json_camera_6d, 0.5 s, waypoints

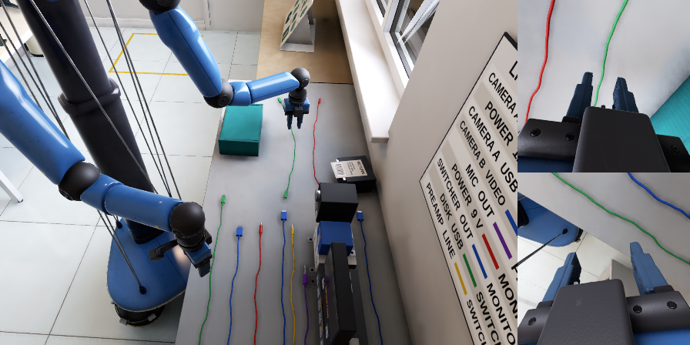R -167 236 906, -6 60 80, 63 64 -44, 67. L 146 -197 1397, -1 66 75, -99 8 -9, 30. Base. Camera 1720, 1 -66 -75
{"right": {"position": [-0.167, 0.236, 0.906], "rotation": [0.777, -0.470, 0.418, 0.626, 0.644, -0.440], "gripper": 0.067}, "left": {"position": [0.146, -0.197, 1.397], "rotation": [0.120, 0.750, -0.651, -0.993, 0.083, -0.087], "gripper": 0.030}, "base": [0.000, 0.000, 0.000]}

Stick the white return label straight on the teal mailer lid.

{"right": {"position": [-0.167, 0.236, 0.906], "rotation": [0.777, -0.470, 0.418, 0.626, 0.644, -0.440], "gripper": 0.067}, "left": {"position": [0.147, -0.164, 1.429], "rotation": [0.120, 0.750, -0.651, -0.993, 0.083, -0.087], "gripper": 0.022}, "base": [0.000, 0.000, 0.000]}
